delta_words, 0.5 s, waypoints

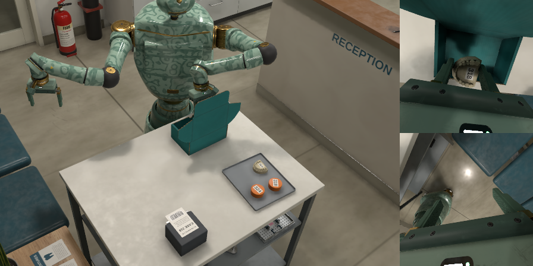R -601 1278 1479, 0 100 0, -100 0 -2, 110. L 88 1328 1522, 12 97 -20, -85 0 -53, 54. Base. Camera 1466, 4 69 72, 100 -5 0

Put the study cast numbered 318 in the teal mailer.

R right 0 L right 5 down 58 near 3 close 11 B500500500
